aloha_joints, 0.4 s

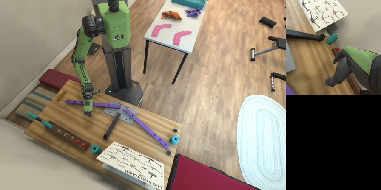R joints -13 31 108 -56 27, 440 -370 90, 9 -25 -96, 97 -20 14, 40, tips 15 5 125, 15 75 126, 6 44 74, -10 40 66. Torso joints 784. Base. Camera 939 -154 1139, -44 21 -88, 34 94 5
[-0.224, 0.549, 1.892, -0.980, 0.463, 0.41, 0.015, 0.005, 0.125, 0.015, 0.075, 0.126, 0.006, 0.044, 0.074, -0.010, 0.040, 0.066, 0.784, 0.000, 0.000, 0.000]

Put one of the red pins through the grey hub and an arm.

[0.098, 0.458, 1.595, -0.927, 0.027, 0.29, 0.015, 0.012, 0.124, 0.015, 0.070, 0.126, 0.006, 0.044, 0.075, -0.010, 0.040, 0.066, 0.784, 0.000, 0.000, 0.000]
